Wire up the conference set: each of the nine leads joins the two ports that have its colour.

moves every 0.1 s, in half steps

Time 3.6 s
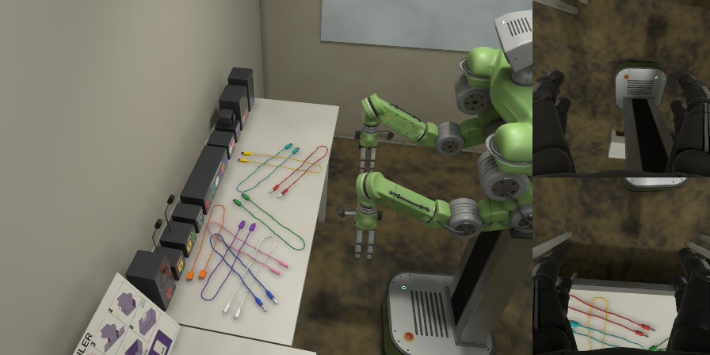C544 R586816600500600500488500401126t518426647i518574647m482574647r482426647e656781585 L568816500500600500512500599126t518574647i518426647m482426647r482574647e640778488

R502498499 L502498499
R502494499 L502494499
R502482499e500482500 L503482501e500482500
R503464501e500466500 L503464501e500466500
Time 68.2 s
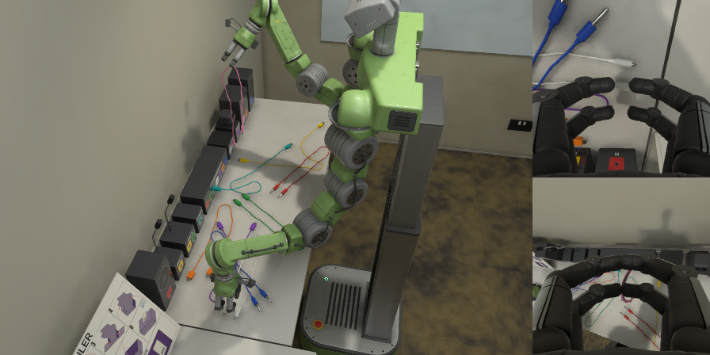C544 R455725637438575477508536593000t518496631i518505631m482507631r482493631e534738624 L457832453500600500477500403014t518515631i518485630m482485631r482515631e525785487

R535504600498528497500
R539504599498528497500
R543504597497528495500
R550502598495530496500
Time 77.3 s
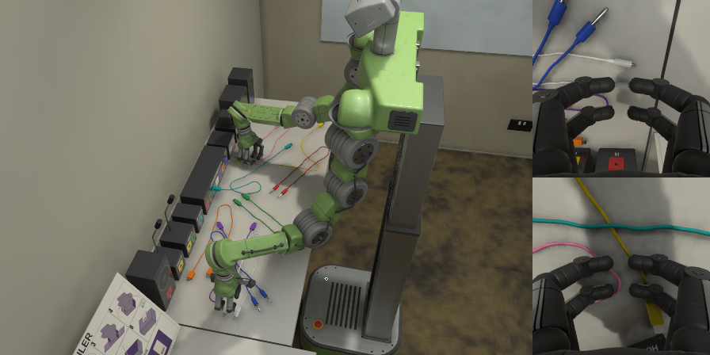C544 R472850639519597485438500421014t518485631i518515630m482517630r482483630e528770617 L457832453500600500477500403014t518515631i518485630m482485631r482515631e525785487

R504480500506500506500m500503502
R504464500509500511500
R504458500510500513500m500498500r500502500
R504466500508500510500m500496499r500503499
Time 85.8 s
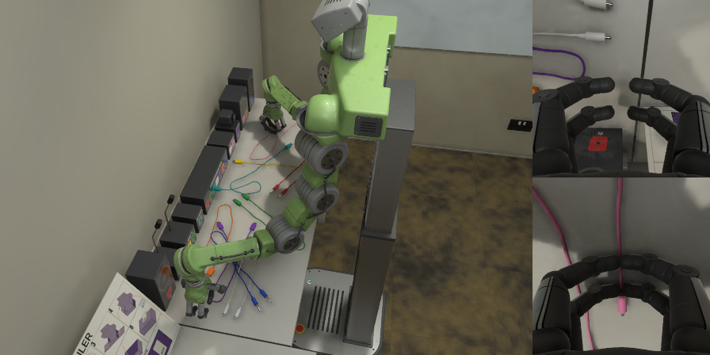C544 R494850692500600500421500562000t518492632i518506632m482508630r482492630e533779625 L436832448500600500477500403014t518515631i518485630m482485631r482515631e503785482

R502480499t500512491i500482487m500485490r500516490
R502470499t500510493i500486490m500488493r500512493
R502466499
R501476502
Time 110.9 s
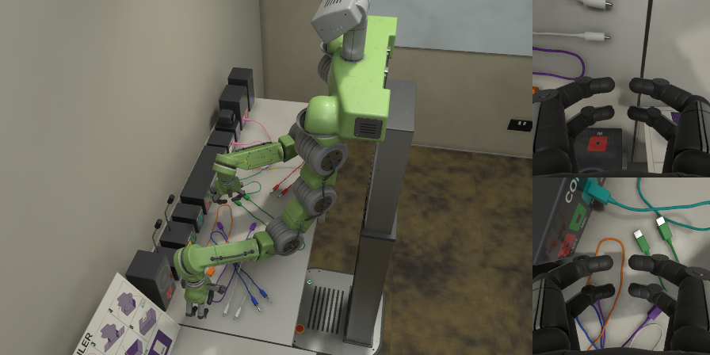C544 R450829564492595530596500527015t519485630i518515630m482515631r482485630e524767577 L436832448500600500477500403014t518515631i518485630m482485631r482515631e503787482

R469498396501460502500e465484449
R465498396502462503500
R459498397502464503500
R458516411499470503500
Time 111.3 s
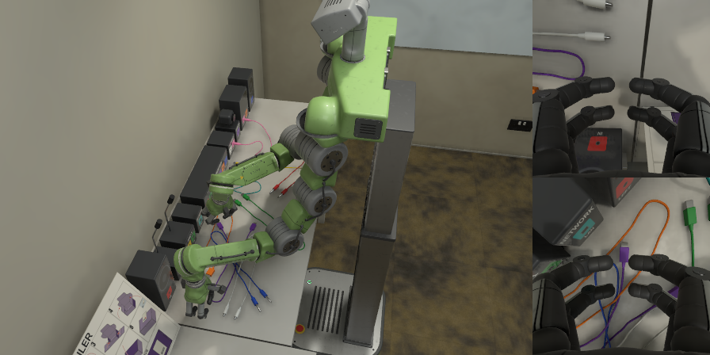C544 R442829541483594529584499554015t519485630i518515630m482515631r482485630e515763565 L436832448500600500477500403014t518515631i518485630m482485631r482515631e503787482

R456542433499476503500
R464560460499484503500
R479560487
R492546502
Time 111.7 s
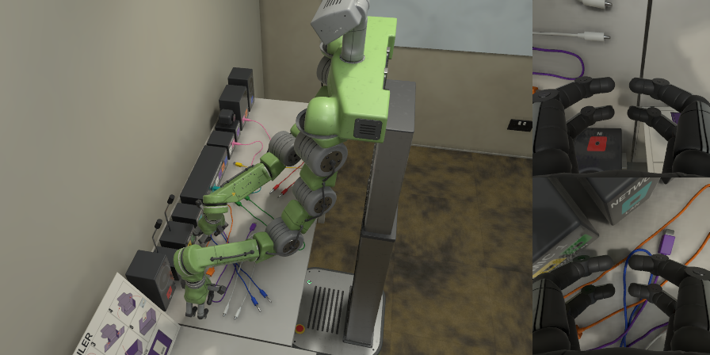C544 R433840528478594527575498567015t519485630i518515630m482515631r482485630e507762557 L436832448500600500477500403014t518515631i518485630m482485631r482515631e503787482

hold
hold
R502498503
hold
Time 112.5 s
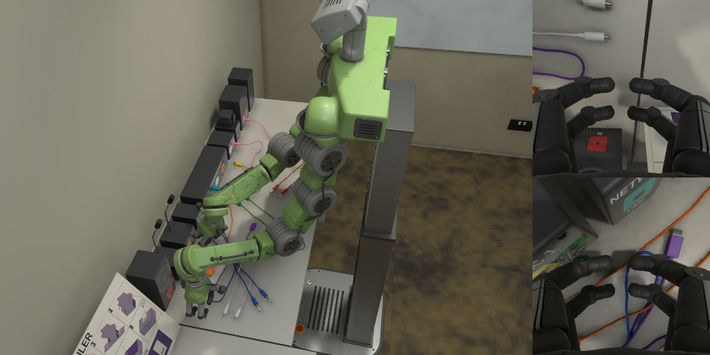C544 R433843528477594526575500566015t519485630i518515630m482515631r482485630e506763557 L436832448500600500477500403014t518515631i518485630m482485631r482515631e503787482

hold
R504498503
hold
R504500503
R511506499
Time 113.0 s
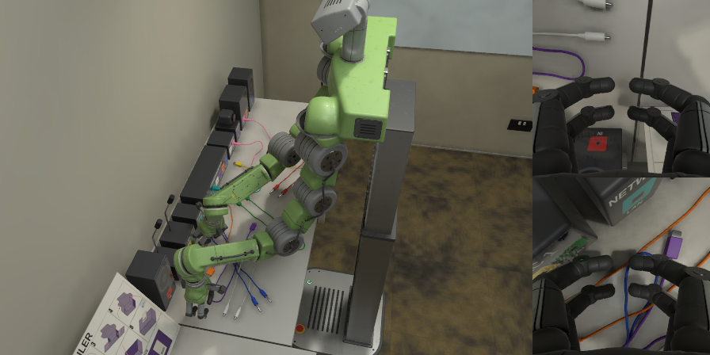C544 R433843529477594526575500566015t519485630i518515630m482515631r482485630e507763557 L436832448500600500477500403014t518515631i518485630m482485631r482515631e503787482

R517514497498500501500
R517518497
R511518499
R507518501
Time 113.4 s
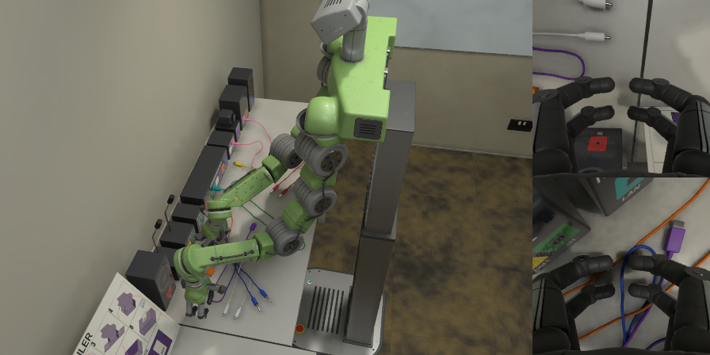C544 R435847528477594526575500566015t519485630i518515630m482515631r482485630e508765557 L436832448500600500477500403014t518515631i518485630m482485631r482515631e503787482

R504516500
R504510500
hold
hold
Rt500505500i500495500m500496500r500504500
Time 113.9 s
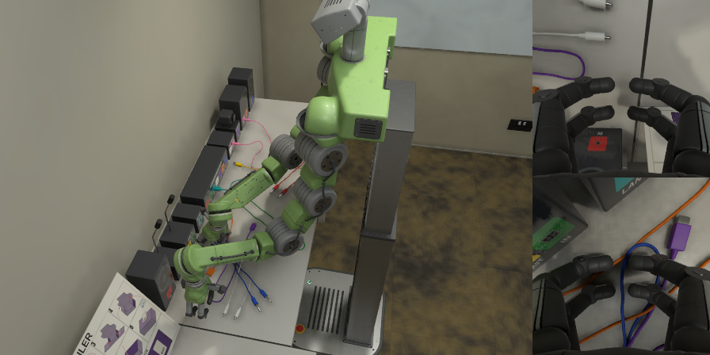C544 R435849528477594525575501566015t519485630i518515630m482515630r482485630e508766557 L436832448500600500477500403014t518515631i518485630m482485631r482515631e503787482

hold
Rm500496500
Rt500503500i500495500m500496501r500504501
Rt500503500i500495500m500496501r500504501
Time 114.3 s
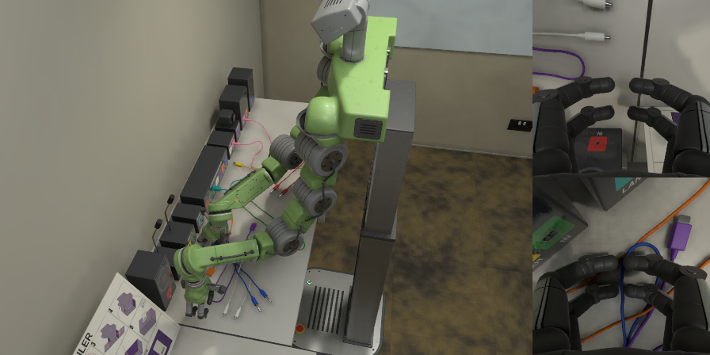C544 R435849528477594525575501566005t519490630i518510630m482511630r482489630e508766557 L436832448500600500477500403014t518515631i518485630m482485631r482515631e503787482

Rt500503500m500496501r500504501
Rt500504500i500495500m500496500r500505500
R503502505t500504500i500495500m500495500r500505500
Rt500504500i500495500m500495500r500505500
Rt500505500i500494500m500499500r500501500
Rt500505499i500494499
Rt500506498m500500499
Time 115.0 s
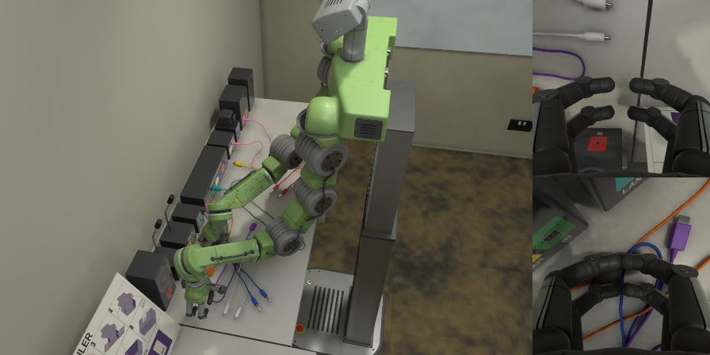C544 R435849528477594525575501566000t519494633i518506634m482508631r482492631e508766557 L436832448500600500477500403014t518515631i518485630m482485631r482515631e503787482

Rt500506495i500490493m500492496r500508496
Rt500511491i500482486m500484490r500516490
R505498504t500516486i500474478m500476483r500524483
R504488503t500518485i500473477m500475481r500525481
R503472501500500500500
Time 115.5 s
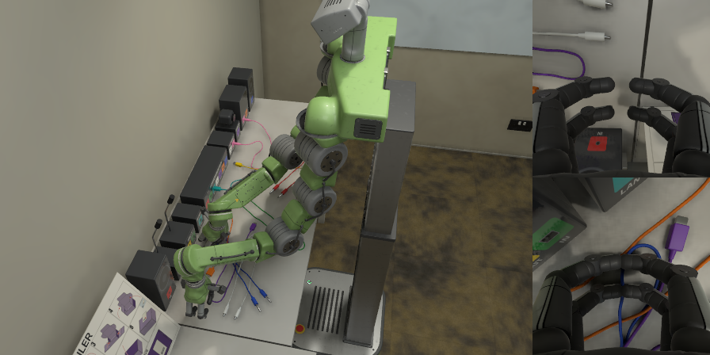C544 R436849528477594525575500566000t519495632i518505632m482506630r482495630e508766557 L436832448500600500477500403014t518515631i518485630m482485631r482515631e503787482

R503458501i500473477r500523482
R504464503t499517486
R502480503
hold
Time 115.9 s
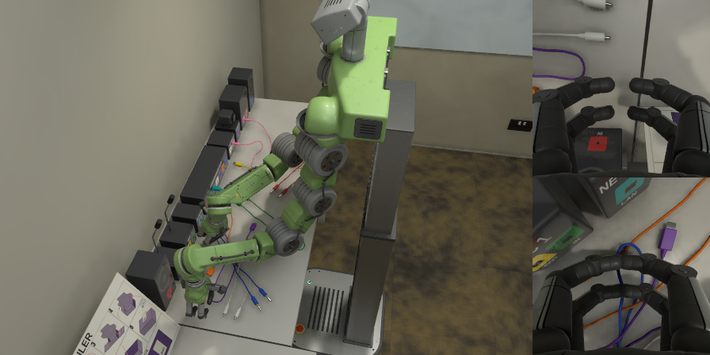C544 R436842528477594525575501566000t519496631i518505632m482506629r482495629e510765558 L436832448500600500477500403014t518515631i518485630m482485631r482515631e503787482

hold
hold
R510490501495516498500
R518478504488532500500
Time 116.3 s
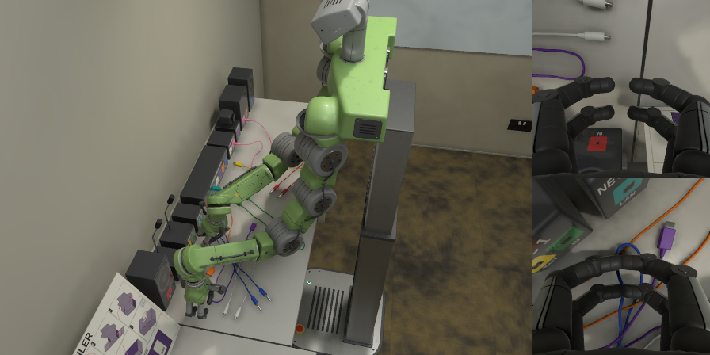C544 R436841528479594525578501563000t518496631i518505632m482506630r482495629e509764558 L436832448500600500477500403014t518515631i518485630m482485631r482515631e503787482

R521470504486540499500
R521468504486542499500
R522462502485544497500
R522460499485546497500
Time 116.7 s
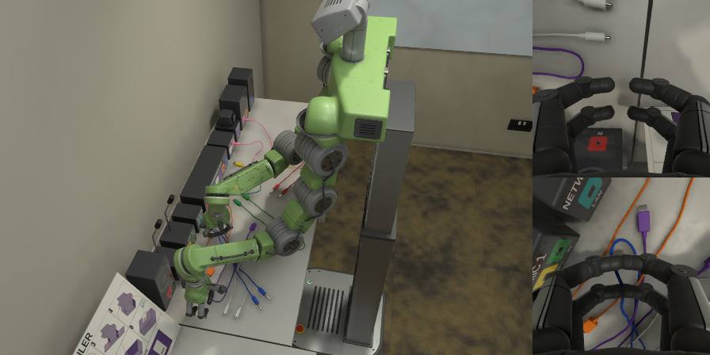C544 R441835528486597520593506535000t518496631i518505632m482506630r482495629e511765561 L436832448500600500477500403014t518515631i518485630m482485631r482515631e503787482

R520452498482548496500
R520448498481548495500
R518444499481546495500
R516438500481544495500
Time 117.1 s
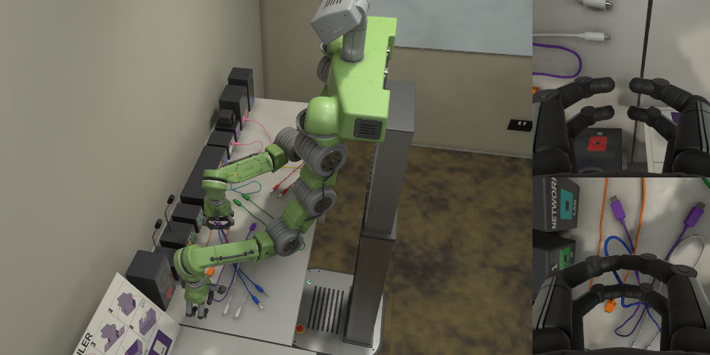C544 R445824527494599509600506500000t518496631i518505632m482506630r482495629e513763565 L436832448500600501477501403014t518515631i518485630m482485631r482515631e503787482

R512426500479542496500
R507418501478542494500e498474517 Le497502499
R505414502476538495500
R503414501477532497500
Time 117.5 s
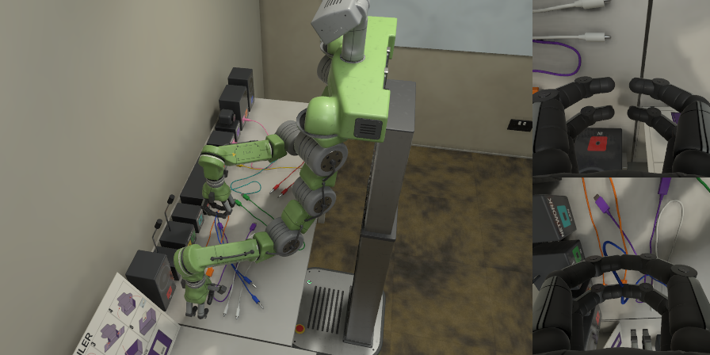C544 R446807526498600494595500469000t518496631i518505632m482506630r482495629e513760569 L436832448500600500477501403014t518515631i518485630m482485631r482515631e503787482

R504414500478528498500
R505414502478524498500
R507412501477522499500
R509410500478520501500
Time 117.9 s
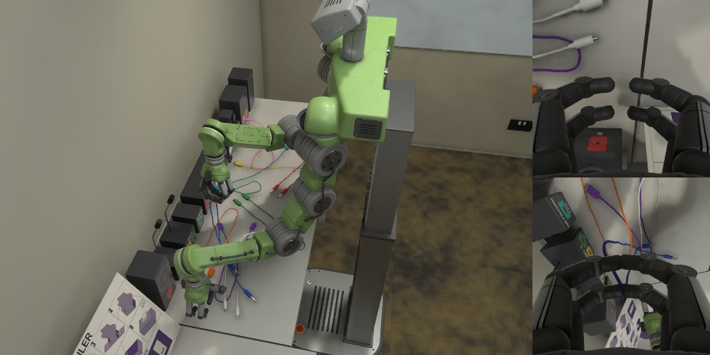C544 R447788526495597477587493451000t518496631i518505632m482506630r482495629e514756572 L436832448500600500477501403014t518515631i518485630m482485631r482515631e503787482

R511412499479516503500
R511416499481512504500
R510416497481510506500
R510412497480508509500
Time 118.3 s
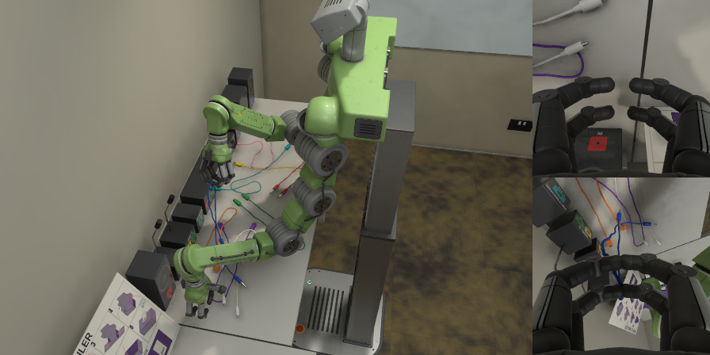C544 R448769524489593464582488444000t518496631i518505632m482506630r482495629e514753574 L436832448500600500477500403014t518515631i518485630m482485631r482515631e503787482

R512414498481506511500
R512416500484504513500
R512414500486504517500
R511414503486504519500
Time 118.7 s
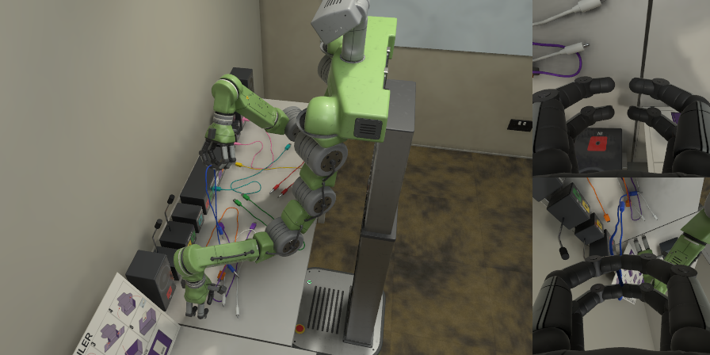C544 R450751524478586454581489442000t518496631i518505632m482506630r482495629e515750575 L436832448500600500477500403014t518515631i518485630m482485631r482515631e503787482

R511416508484506520500
R511416512485508522500
R512418518486510524500
R516424528486514524500
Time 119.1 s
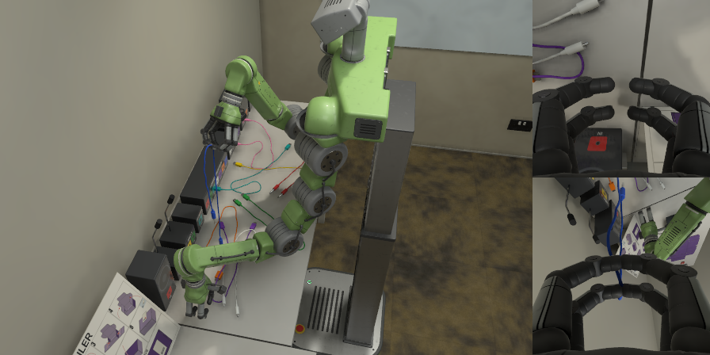C544 R451735525464577447579495439000t518496631i518505632m482506630r482495629e516749576 L436832448500600500477500403014t518515631i518485630m482485631r482515631e503787482

R519442547488520523500
R522462563489526518500
R520486564492526511500
R515504556496524505500
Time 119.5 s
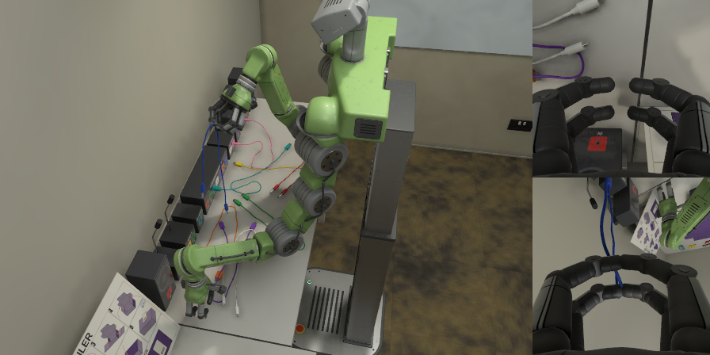C544 R454723535444565448568501427000t518496631i518505632m482506630r482495629e520753580 L436832448500600501477501403014t518515631i518485630m482485631r482515631e503787482

R509508532498514501500
hold
hold
hold
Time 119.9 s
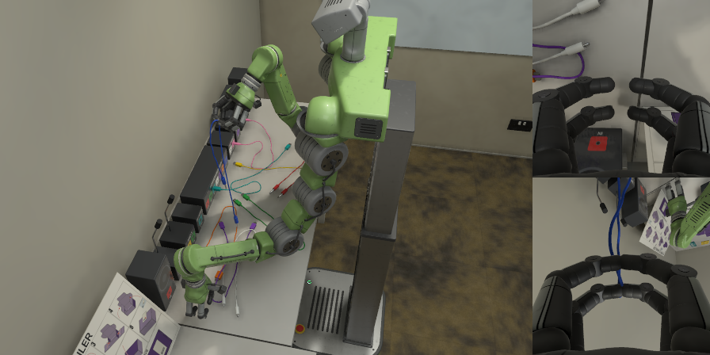C544 R455724541439564452562500422000t518496631i518505632m482506630r482495629e522755581 L436832448500600500477500403014t518515631i518485630m482485631r482515631e503787482

hold
hold
R505500504
R506500503
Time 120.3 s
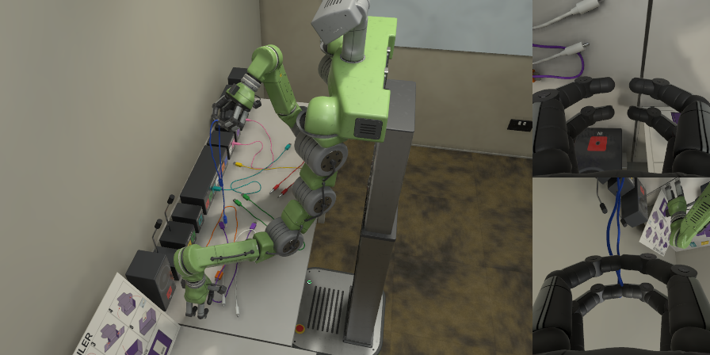C544 R455725541439564452562500422000t518496631i518505632m482506630r482495629e523755581 L436832448500600500477500403014t518515631i518485630m482485631r482515631e503787482

hold
R504498503
hold
hold
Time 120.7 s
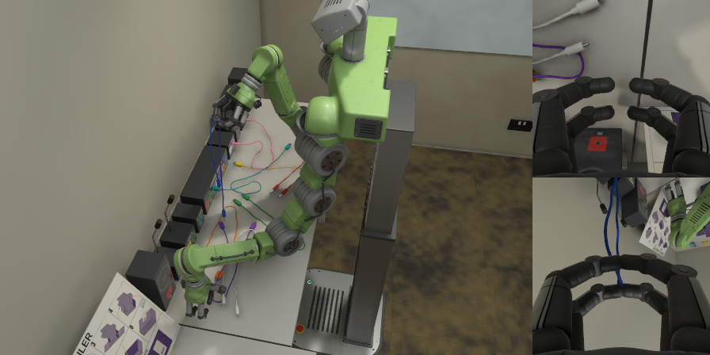C544 R455725541439564452562500422000t518496631i518505632m482506630r482495629e523755581 L436832448500600500477500403014t518515631i518485630m482485631r482515631e503787482

hold
hold
hold
hold
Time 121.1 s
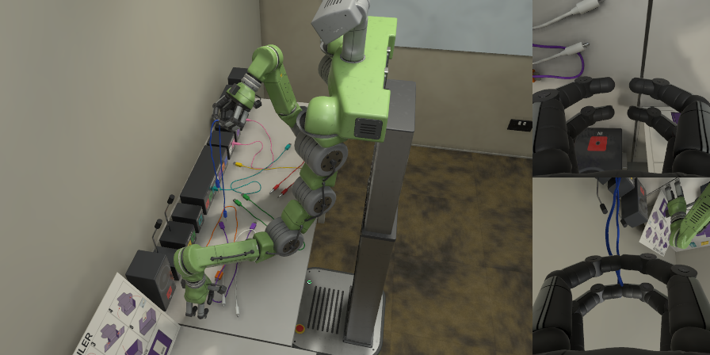C544 R455725541439564452562500422000t518496631i518505632m482506630r482495629e523755581 L436832448500600500477500403014t518515631i518485630m482485631r482515631e503787482

hold
hold
hold
hold
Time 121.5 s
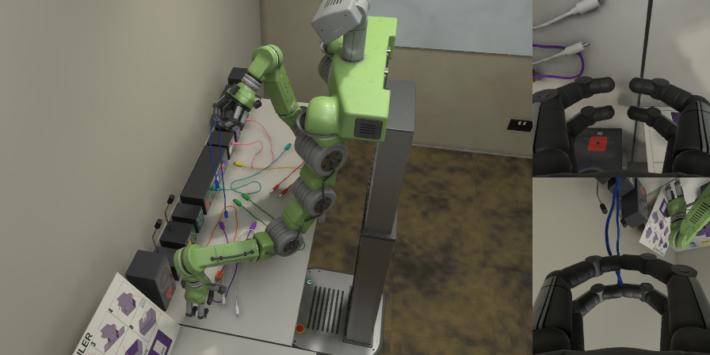C544 R455725541439564452562501422000t518496631i518505632m482506630r482495629e523755581 L436832448500600500477500403014t518515631i518485630m482485631r482515631e503787482

hold
hold
hold
hold
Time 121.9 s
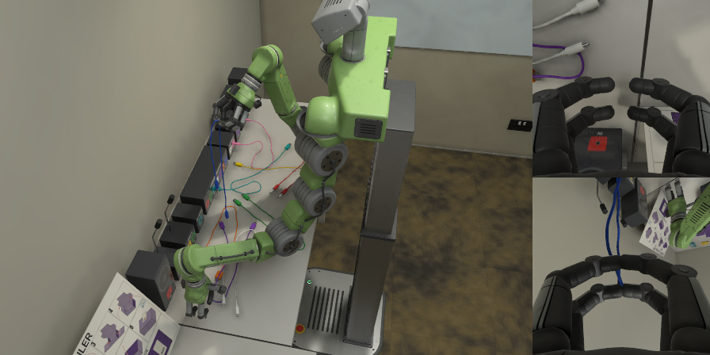C544 R455725541439564452562501422000t518496631i518505632m482506630r482495629e523755581 L436832448500600500477500403014t518515631i518485630m482485631r482515631e503787482

hold
hold
hold
hold
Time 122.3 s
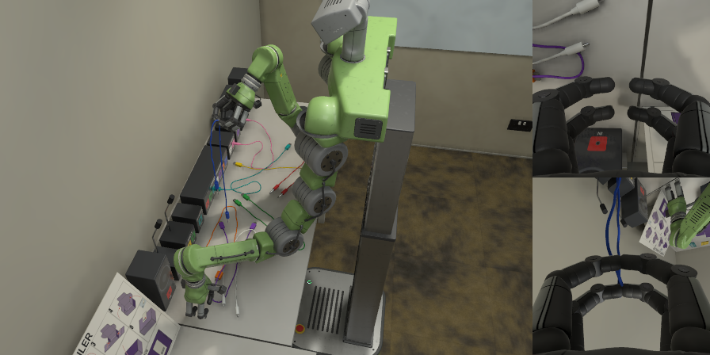C544 R455725541439564452562501422000t518496631i518505632m482506630r482495629e523755581 L436832448500600500477500403014t518515631i518485630m482485631r482515631e503787482

hold
hold
hold
hold
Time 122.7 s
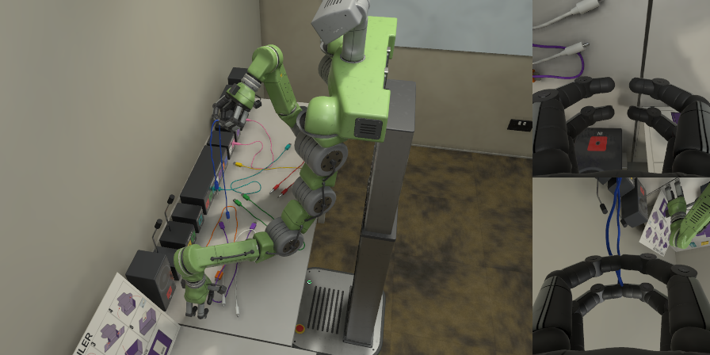C544 R455725541439564452562501422000t518496631i518505632m482506630r482495629e523755581 L436832448500600500477500403014t518515631i518485630m482485631r482515631e503787482

hold
hold
R490502526499522498500
R475506553498542497500
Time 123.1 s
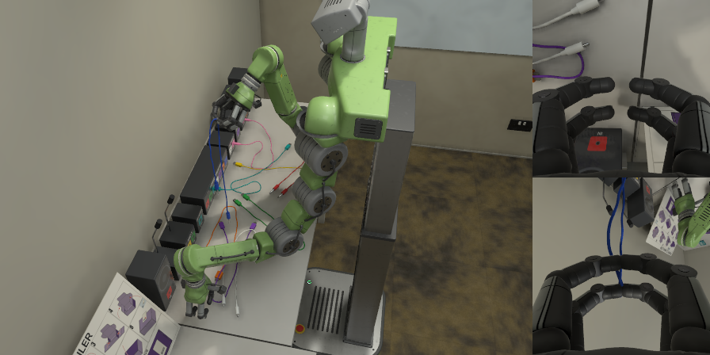C544 R454725543437564456557500418000t518496631i518505632m482506630r482495629e523755581 L436832448500600500477500403014t518515631i518485630m482485631r482515631e503787482

R473506566498550497500
R478504567498552497500
R482502570497552499500e498504497
R485502572497552499500e495506496 Le499496498
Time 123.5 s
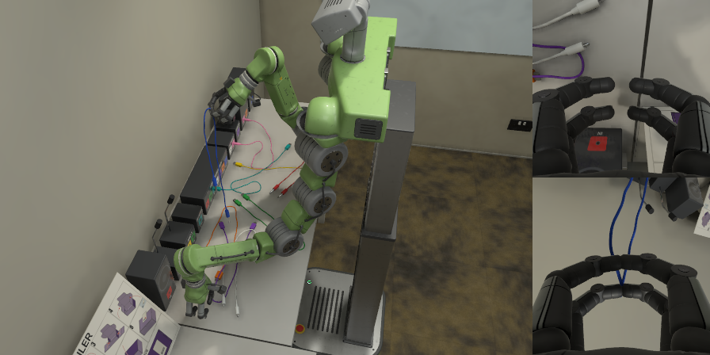C544 R448726560426565484518497402000t518496631i518505632m482506630r482495629e524756581 L436832448500600500477500403014t518515631i518485630m482485631r482515631e503788482

R491502583497558502500
R494500592497564504500
R501502589497560504500
R507500583499556503500e499504498
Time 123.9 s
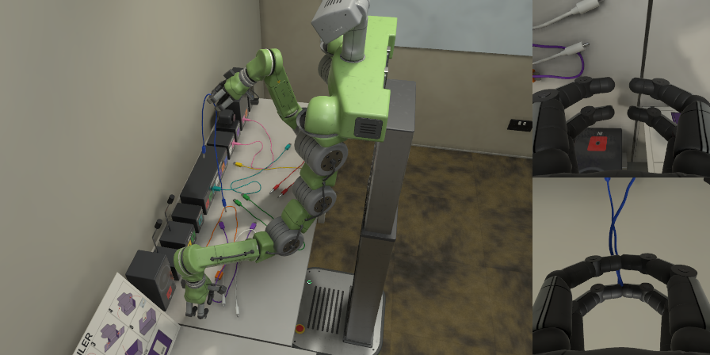C544 R447727580424563516475494403000t518496631i518505632m482506630r482495629e525756581 L436832448500600500477500403014t518515631i518485630m482485631r482515631e503787482

R513500589500558504500
R519502595501562506500
R523502590501558506500
R525502582503552505500
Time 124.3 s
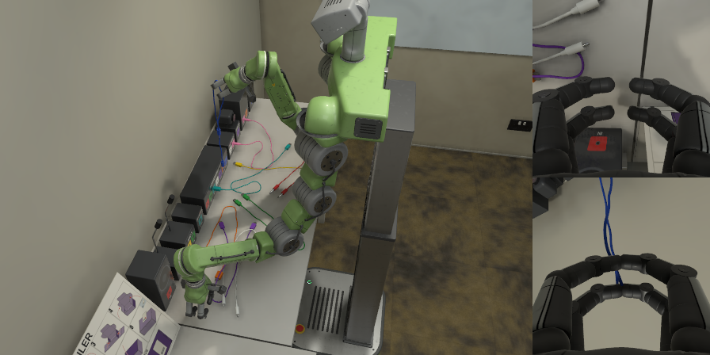C544 R451727599435560546438492422000t518496631i518505632m482506630r482495629e525757582 L436832448500600500477500403014t518515631i518485630m482485631r482515631e503787482

R529500585506556506500
R535500591508560507500
R538500593510560506500e487506510
R540498592512558505500e484506509
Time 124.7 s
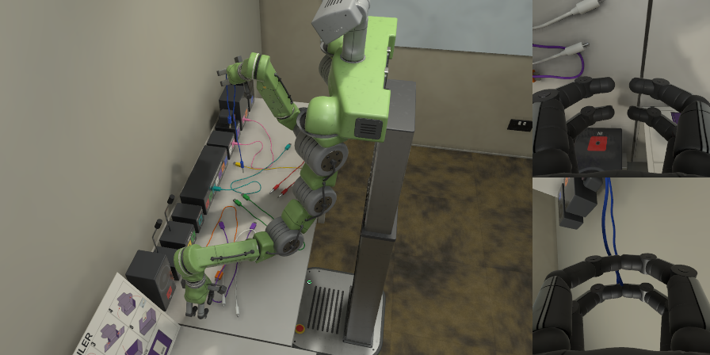C544 R458727619458554573411492455000t518496631i518505632m482506630r482495629e524758584 L436832448500600500477500403014t518515631i518485630m482485631r482515631e503787482

R541498589511554503500e484504513
R541500589513554502500
R542502596512556498500
R544502604511556496500e479494532
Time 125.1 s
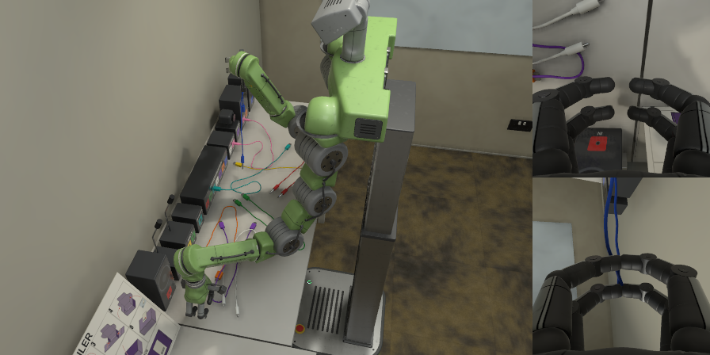C544 R468727639491547588400495493000t518496631i518505632m482506630r482495629e520759588 L436832448500600500477500403014t518515631i518485630m482485631r482515631e503787482

R542502600510548494500e479492537
R538502593507540492500e479494537
R536504592502536492500e479488539 Le500500500
R534504593500532491500
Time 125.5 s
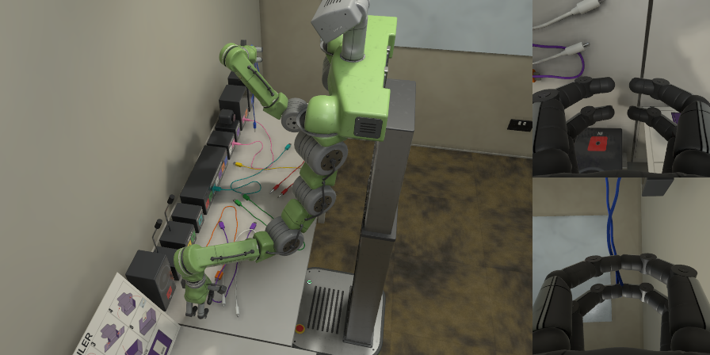C544 R477728660521544588403500523000t518496631i518505632m482506630r482495629e516757596 L436832448500600500477500403014t518515631i518485630m482485631r482515631e503787482

R534502593494526490500
R535502595492522490500
R536502594489516492500
R536502594484512493500
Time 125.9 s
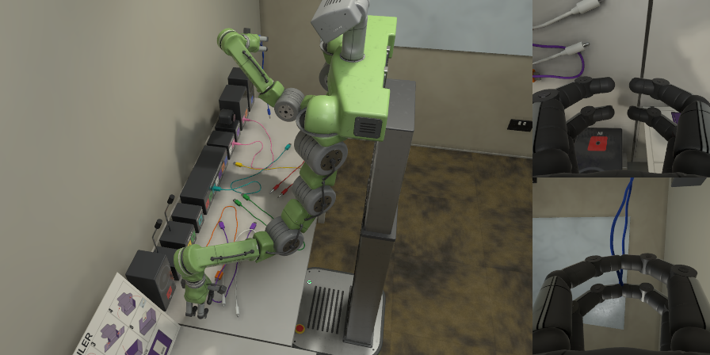C544 R484728680537548580408509538000t518496631i518505632m482506630r482495629e512753607 L436832448500600500477500403014t518515631i518485630m482485631r482515631e503787482

R536500594482506492500
R538498593480502493500
R542498591478498494500
R545496589476494493500
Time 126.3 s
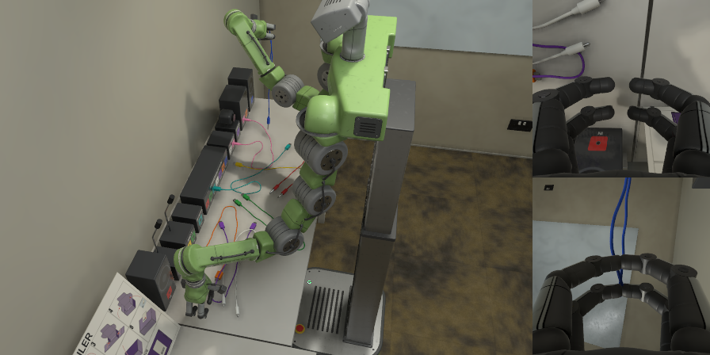C544 R493728699542557570410520538000t518496631i518505632m482506630r482495629e511747621 L436832448500600500477500403014t518515631i518485630m482485631r482515631e503787482

R552496593472486491500
R558496596470480487500
R560496588470478487500
R558496575470474487500
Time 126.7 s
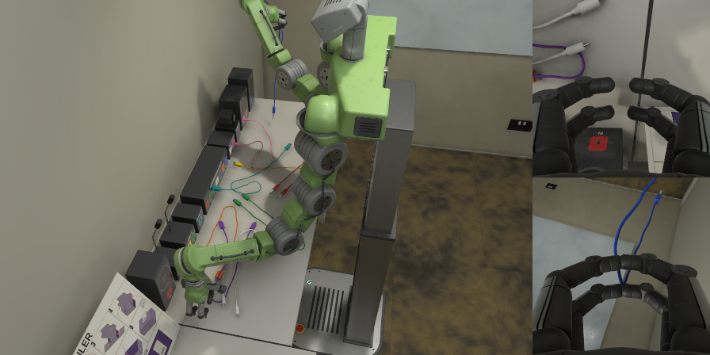C544 R505728718540569561409535520000t518496631i518505632m482506630r482495629e515739635 L436832448500600500477500403014t518515631i518485630m482485631r482515631e503787482

R558496566470468487500
R560498563468460484500e540462544 Le498502501
R556498551470452483500
R546496538472446483500
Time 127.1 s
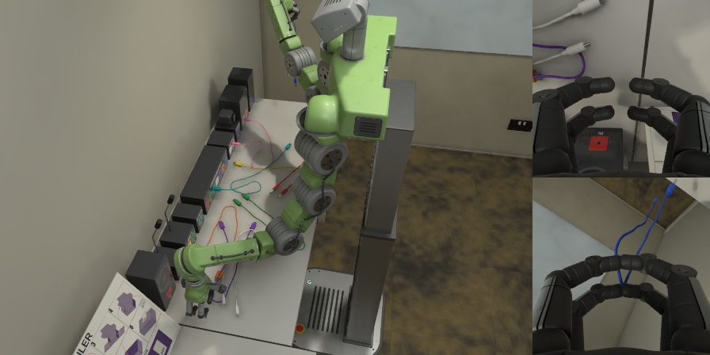C544 R516729730531578554413547483000t518496631i518505632m482506630r482495629e523731645 L436832448500600500477500403014t518515631i518485630m482485631r482515631e503787482

R533494523475446484500
R521494509480446484500
R510498497482444485500
R501502490485444485500
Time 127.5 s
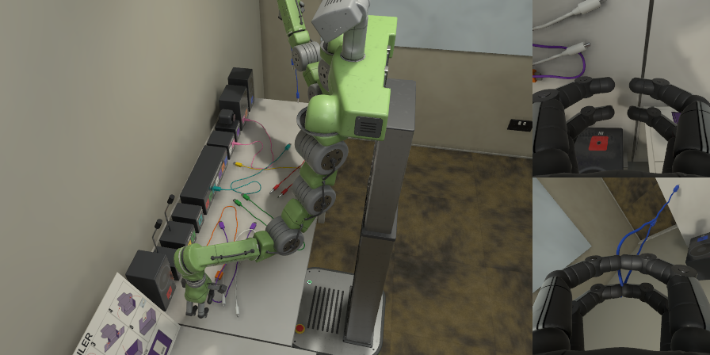C544 R520728733520583552431550447000t518496631i518505632m482506630r482495629e530727647 L436831448500600500477500403014t518515631i518485630m482485631r482515631e503787482

R498506488487448484500
R494510485489450485500
R492516482489450485500
R491522480489450484500
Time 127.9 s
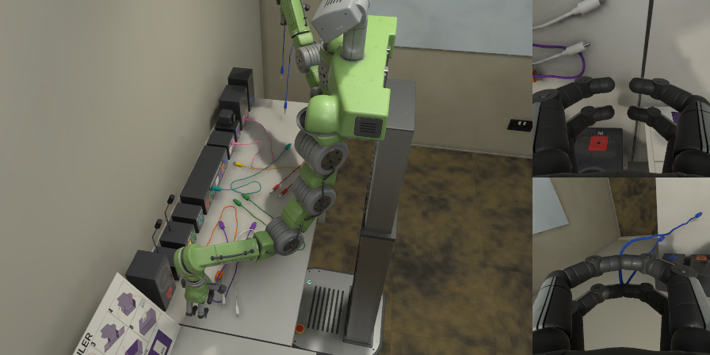C544 R517732729509586550468550420000t518496631i518505632m482506630r482495629e533727644 L436831448500600500477500403014t518515631i518485630m482485631r482515631e503787482

R489528476489450484500
R486536476489448484500
R485544474488446482500
R486550471487444480500e505524484
